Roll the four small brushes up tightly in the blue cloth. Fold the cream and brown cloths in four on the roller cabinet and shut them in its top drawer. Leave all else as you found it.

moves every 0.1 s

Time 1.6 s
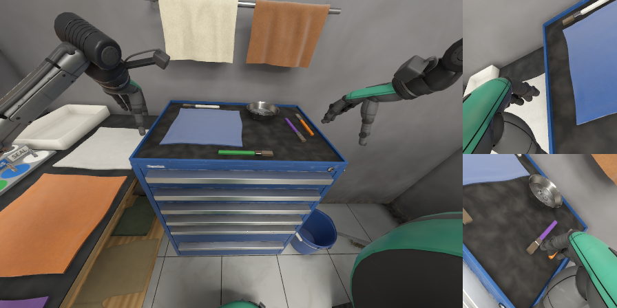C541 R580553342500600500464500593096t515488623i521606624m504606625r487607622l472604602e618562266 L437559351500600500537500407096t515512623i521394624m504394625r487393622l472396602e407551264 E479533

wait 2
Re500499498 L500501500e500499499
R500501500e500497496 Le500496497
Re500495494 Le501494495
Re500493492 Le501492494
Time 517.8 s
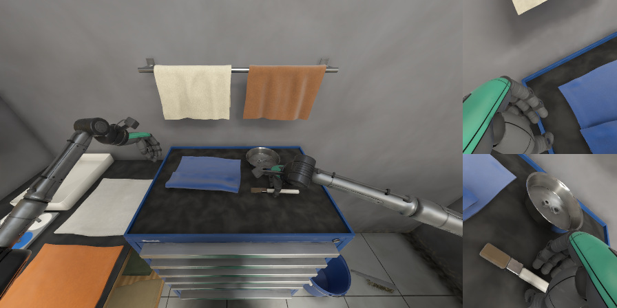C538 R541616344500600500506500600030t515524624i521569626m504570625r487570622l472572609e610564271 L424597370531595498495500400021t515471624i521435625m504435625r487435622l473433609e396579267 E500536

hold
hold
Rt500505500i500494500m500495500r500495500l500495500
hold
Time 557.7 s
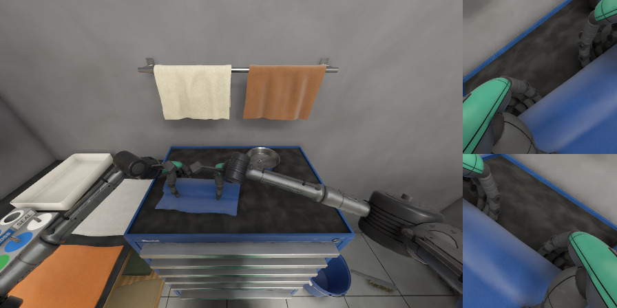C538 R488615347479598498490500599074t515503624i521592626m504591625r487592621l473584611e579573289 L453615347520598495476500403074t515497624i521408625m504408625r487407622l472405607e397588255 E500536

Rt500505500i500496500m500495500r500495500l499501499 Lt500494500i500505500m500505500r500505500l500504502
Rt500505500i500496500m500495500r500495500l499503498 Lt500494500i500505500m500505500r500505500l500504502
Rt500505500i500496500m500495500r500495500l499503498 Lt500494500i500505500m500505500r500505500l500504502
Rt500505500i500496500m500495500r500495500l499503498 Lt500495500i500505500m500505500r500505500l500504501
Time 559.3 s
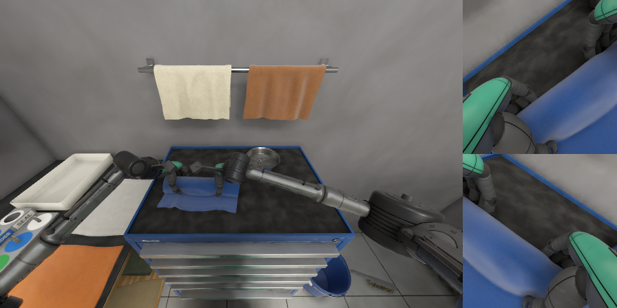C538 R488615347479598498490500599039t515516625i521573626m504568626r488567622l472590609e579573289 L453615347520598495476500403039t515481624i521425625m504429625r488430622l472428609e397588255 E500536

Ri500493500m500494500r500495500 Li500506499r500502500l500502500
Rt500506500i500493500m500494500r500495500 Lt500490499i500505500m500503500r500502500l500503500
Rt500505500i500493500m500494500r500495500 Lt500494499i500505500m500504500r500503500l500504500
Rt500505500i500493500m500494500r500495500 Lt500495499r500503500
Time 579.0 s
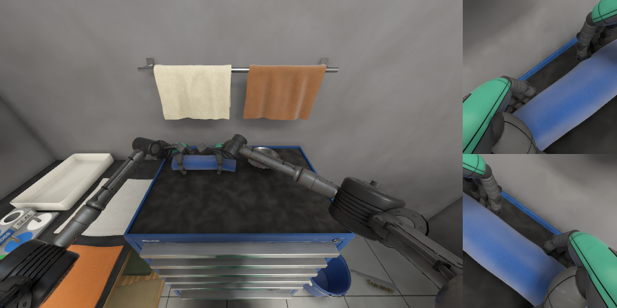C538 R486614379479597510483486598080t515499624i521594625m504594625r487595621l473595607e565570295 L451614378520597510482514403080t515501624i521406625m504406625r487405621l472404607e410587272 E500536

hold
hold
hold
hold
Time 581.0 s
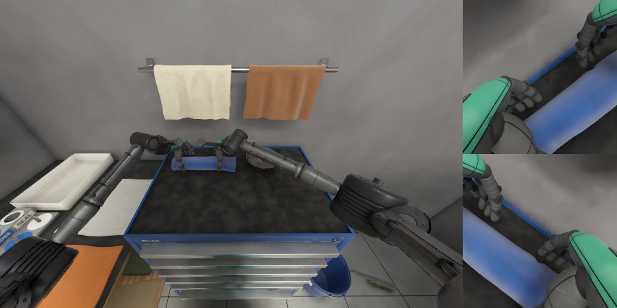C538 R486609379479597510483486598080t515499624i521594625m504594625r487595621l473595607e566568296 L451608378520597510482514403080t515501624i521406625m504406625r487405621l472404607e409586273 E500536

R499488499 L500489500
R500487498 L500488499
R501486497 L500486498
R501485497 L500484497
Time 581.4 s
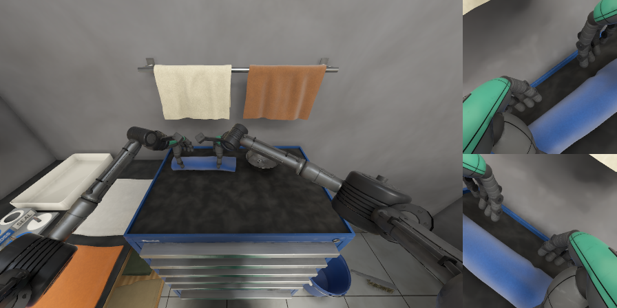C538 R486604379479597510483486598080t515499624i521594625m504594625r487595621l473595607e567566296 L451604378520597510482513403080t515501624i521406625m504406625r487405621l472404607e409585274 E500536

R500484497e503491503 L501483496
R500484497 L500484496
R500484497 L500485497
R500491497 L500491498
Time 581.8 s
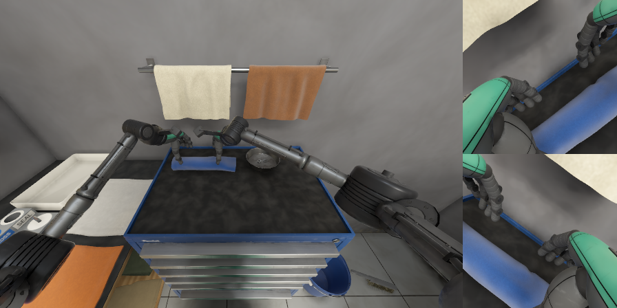C538 R486598378479597510483486598080t515499624i521594625m504594625r487595621l473595607e568564297 L451598377520597510482514403080t515501624i521406625m504406625r487405621l472404607e408583275 E500536

R500496499 L500496499
L500499500
hold
hold
R501493494506502500500t500507500i500494500m500494500r500494500l500496502 L495493494507500499500t500494500i500506500m500506500r500507500l500502501
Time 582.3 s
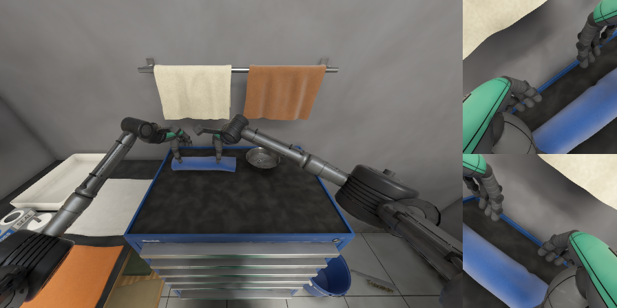C538 R486597377479597510483486598080t515499624i521594625m504594625r487595621l473595607e568563297 L451596376520597510482513403080t515501624i521406625m504406625r487405621l472404607e407583275 E500536

R502486487513504500500t500513500i500489500m500489500r500488500l500491502 L490486487514500498500t500488500i500511500m500511500r500512500l500507503
R503482482517505500500t500513500i500488500m500488500r500487500l500490502 L487482482517500497500t500487500i500512500m500512500r500513500l500509502
R502482482516505500500t500512500i500488500m500488500r500488500l500489501 L487481482517500497500t500488500i500512500m500512500r500513500l500511501
R502482484516504500500t500506500 L487482484517501498500t500489500i500511500m500511500r500507500l500512500
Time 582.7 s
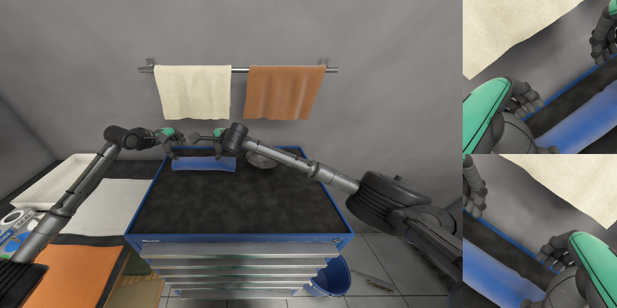C538 R487590373481593531489467594054t515512624i521581625m504581625r487581621l473584609e574566295 L447590372523593530483534408054t515488624i521419625m504419625r487420621l473415609e400587264 E500536

R502483485516504501500t500504500i500498500m500499500l500495500 L488483486517501498500t500498500i500501500m500501500r500504500l500507500
R503484486516505501500t500499500i500498500m500498500l500499500e509505495 L487483487516501498500t500493499i500503499m500501499r500504500l500506500
R502483486516505501500t500503500i500496500m500495500r500496500l500496500 L486482487516501498500t500499500i500503500m500503500
R502481488516503500500t500504500i500495500m500495500 L483481489516502497500t500497500
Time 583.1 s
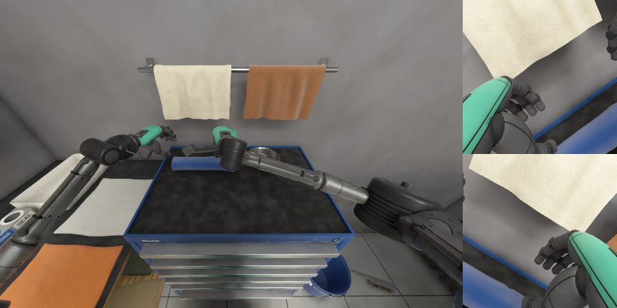C538 R488583368483584552495446584046t515515624i521577625m504577625r487577621l473579609e577568293 L442582367526583550483555418042t515481624i521425625m504423625r487426621l472424609e394588251 E500536

R501480490516502500500 L481480492516504495500t500498500i500501500m500501500
R502479493517502500500 L479479495516504495500t500499500i500501500m500501500
R502479495517502500500t500506499i500496499m500498499 L479480496515504495500t500498500i500502500m500501500
R501483497514501500500t499500500i500499500m500499500 L483484497512504496500t500494500i500504500m500503500
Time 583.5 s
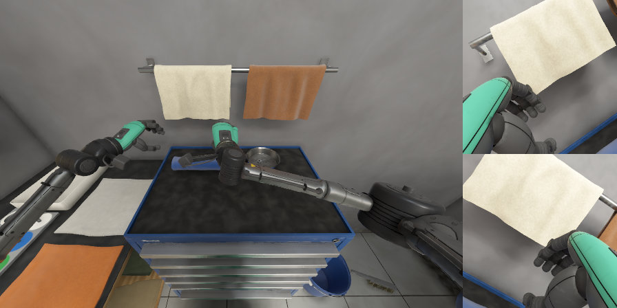C538 R489574365485569571497428570038t515520624i521573625m504574625r488574621l473576609e579570292 L434573365534568565483573434038t515480624i521427625m504426625r487426621l472424609e388584241 E500536

R500487497510501500500t500504500i500498500m500498500e502498500 L487487498509503496500t499500500i501500500m500501500
R500489498508501501500t500498501i500502501m500501501 L490490499508503497500t500502500i500498500
R501489498508501501500m500501500 L490490499508502497500m500499500e485476495
R501487497510501500500t500498500i500502500 L486488499509502497500i500499500e508514496
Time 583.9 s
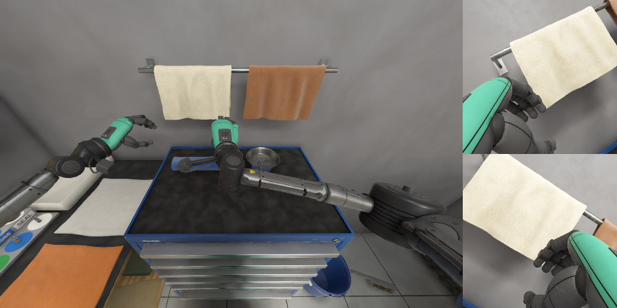C538 R489569365486559579499420560037t515521625i521573626m504573625r488574621l473576609e579569291 L430568364539557572483581444037t515479624i521427625m504427625r487426621l472424609e380573238 E500536

R501484496513501500500 L483484498511503496500
R501480496515501500500 L481481497514504496500
R502480496516501500500 L480480497515504496500
R502478496516501500500 L480479498516505495500
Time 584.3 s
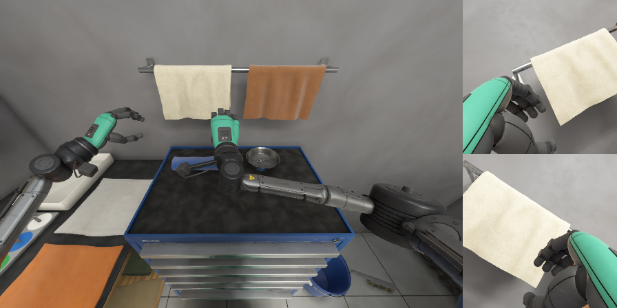C538 R489560363487543590499410543038t515520624i521573625m504574625r488574621l473576609e580570291 L423560363546542579486591460038t515480624i521427625m504427625r487426621l472424609e395592239 E500536

R501478497517501501500e499496502 L479479498516505495500
R501483498514501501500 L483484498513504496500
R500491499 L491492499507502498500
hold
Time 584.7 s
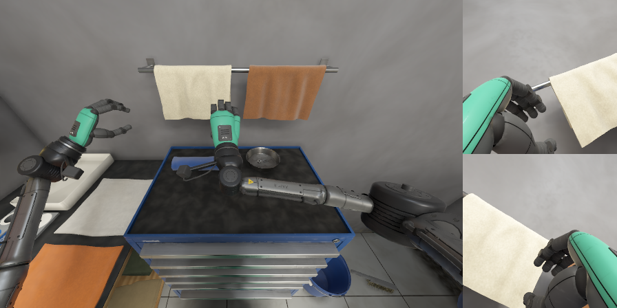C538 R490553363488526596500403526038t515520624i521574625m504574625r488574621l473576609e579569292 L416554363552525582489597477038t515480624i521427625m504427625r487426621l472424609e405599246 E500536

L501499500
hold
hold
hold
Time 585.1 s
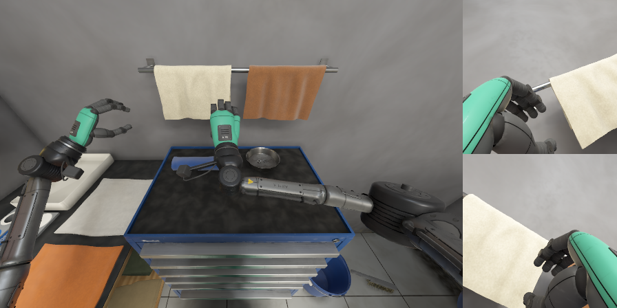C538 R490553363488526596500403526038t515520624i521574625m504574625r488574621l473576609e579569292 L416553363552525582489597477038t515480624i521427625m504427625r487426621l472424609e405599246 E500536

R501492505502500500500t500494500i500506500m500506500r500506500l500506500 L509492505501496499500t500506500i500494500m500494500r500494500l500494500
R502484510504500500500t500491500i500509500m500509500r500509500l500507500 L518484509503493499500t500509500i500491500m500491500r500491500l500492500
R503478513505501500500 L524479511505491499500
R502478513505500500500l500504500 L524479511505490499500l500496500e503501506
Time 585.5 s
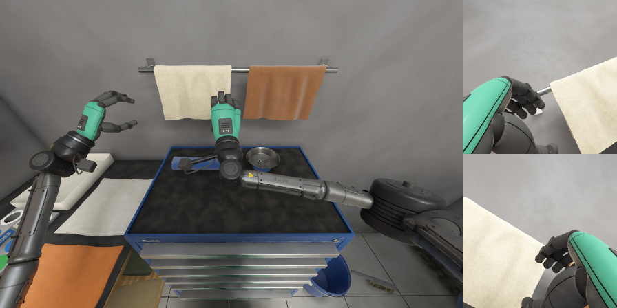C538 R491548366489522597500402522053t515513624i521581625m504581625r487581621l472583609e579567293 L422548366546522586492598480053t515487624i521419625m504419625r487419621l472417609e407599248 E500536

R502478513506500500500 L524480511505490499500
R502479512506500500500e499489505 L523479511505491499500
R502479512506500500500e498488505 L523479511505491499500
R502479513505500500500 L524479511505491499500
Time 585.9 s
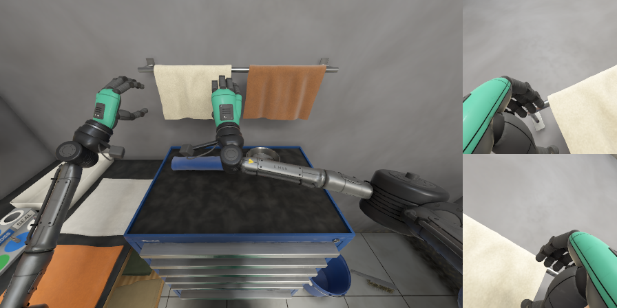C538 R491539371489514598500401514056t515511624i521582625m504582625r487583621l472585610e578563295 L431540371534515593496599485056t515489624i521418625m504418625r487418621l472415609e406597251 E500536

R502481513505500500500 L524480511505491498500
R501483513504500500500 L522481511505491498500
R500486513504500500500 L517485512503492499500
R500488513503500500500 L515488513502493500500
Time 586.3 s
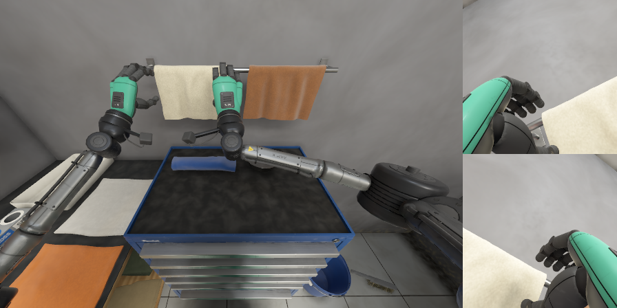C538 R492532377489508599500400508056t515511624i521582625m504582625r487583621l472585610e577560296 L439532376523509597499600491056t515489624i521418625m504418625r487418621l472415609e395585257 E500536

R501491514502500500500 L514489514502494500500
R502491514502500500500 L514489514503495500500
R502491514502500500500 L513490514503495500500
R501492512502500500500e495492504 L512491513503495500500
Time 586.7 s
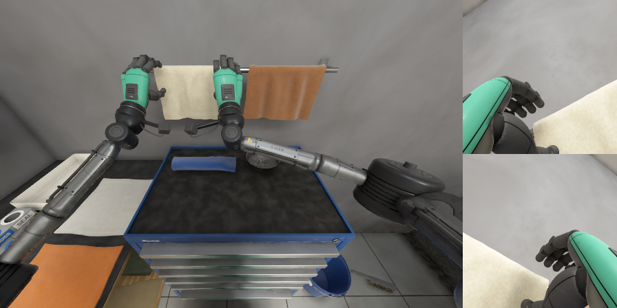C538 R492528382489505599500400505056t515511624i521582625m504582625r487583621l472585610e575559297 L444528382515505599500600495056t515489624i521418625m504418625r487418621l472415609e399584266 E500536

R500495508502500500500 L508494508
hold
hold
L499499499
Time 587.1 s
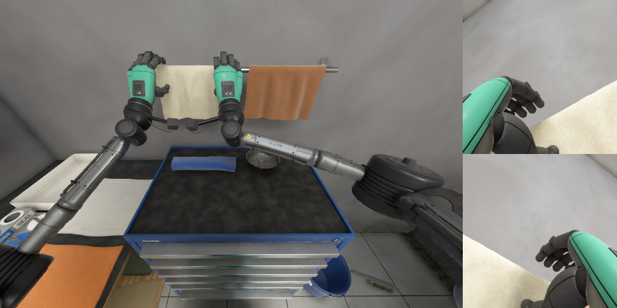C538 R492527384489503599500400503056t515511624i521582625m504582625r487583621l472585610e574557298 L446527384513504599500600496056t515489624i521418625m504418625r487418621l472415609e402584269 E500536

hold
hold
R501500503 L501499503
R501499506 L501499506
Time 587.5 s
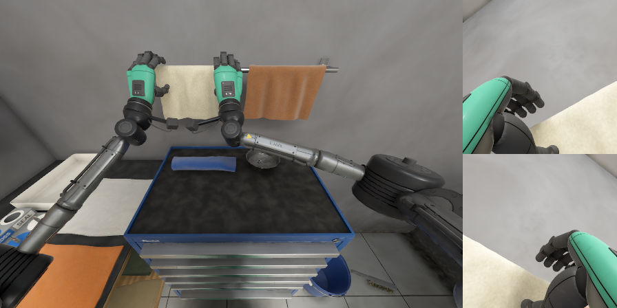C538 R492527385489503599500400503056t515511624i521582625m504582625r487583621l472585610e574557298 L446526385513504599500600496056t515489624i521418625m504418625r487418621l472415609e402584269 E500536

R500498507500499500500 L501499508
R500499507 L500500508
R500499507 L500499507
R500499507 L500498506
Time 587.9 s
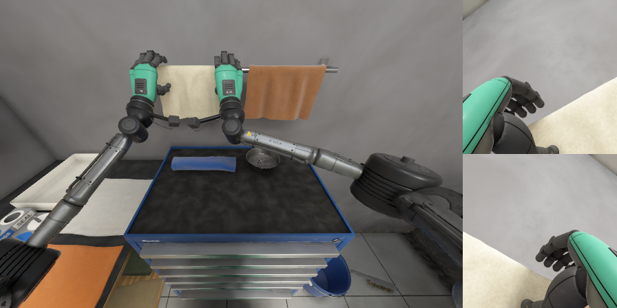C538 R493526388488503599500400503056t515511624i521582625m504582625r487583621l472585610e573556298 L446526388513504599500600496056t515489624i521418625m504418625r487418621l472415609e404583271 E500536

R500498506 L500498506
R501498506 L500498506
R500497506 L501498506
R500497506 L501497506
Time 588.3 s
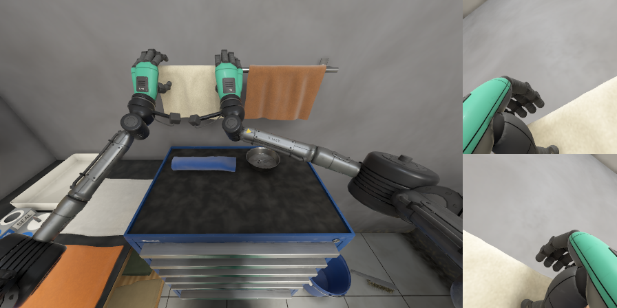C538 R493526390488503599500400503056t515511624i521582625m504582625r487583621l472585610e572556299 L446526390513504599500600496056t515489624i521418625m504418625r487418621l472415609e405583273 E500536

R500498506 L500498506
R500498505 L500498505
R500498504 L500499503
L500499501
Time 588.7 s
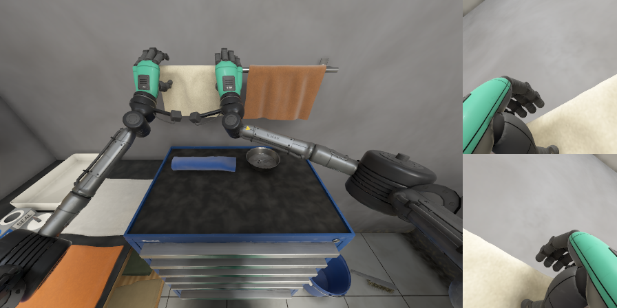C538 R493525393488503599500400503056t515511624i521582625m504582625r487583621l472585610e571555299 L446525393513504599500600496056t515489624i521418625m504418625r487418621l472415609e407582275 E500536

hold
hold
R500500499
hold
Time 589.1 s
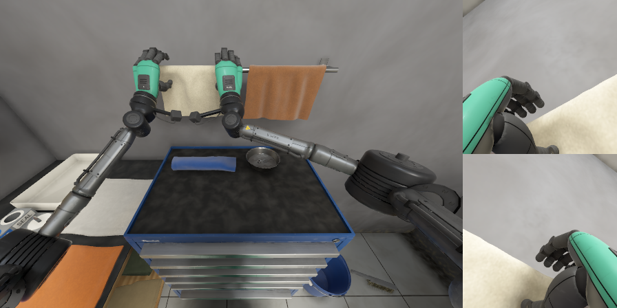C538 R493525393488503599500400503056t515511624i521582625m504582625r487583621l472585610e571555299 L446525393513504599500600496056t515489624i521418625m504418625r487418621l472415609e407582275 E500536

hold
hold
Rt500503500i500498500m500498500r500498500 Lt500497500i500502500m500502500r500502500l500502500
Rt500506500i500495500m500495500r500495500l500496500 Lt500494500i500505500m500505500r500505500l500505500
Rt500506500 Lt500494500l500505500
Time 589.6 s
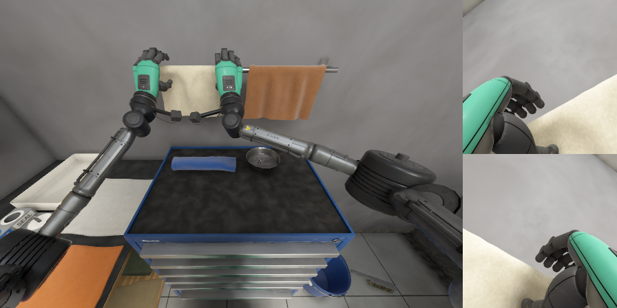C538 R493525393488503599500400503052t515514624i521580625m504581625r488581621l472584610e571555299 L446525393513504599500600496052t515487624i521420625m504420625r487420621l472417609e407582275 E500536

Rt500505500i500495500m500495500r500495500 Lt500495500i500505500m500505500r500505500l500505500
Rt500504500i500495500m500495500r500495500l500497500 Lt500496500i500505500m500505500r500505500l500505500
Rt500503500i500495500m500495500r500495500l500496500 Lt500497500i500505500m500505500r500505500l500505500
Rt500503500i500495500m500495500r500495500 Lt500497500i500505500m500505500r500505500l500505500
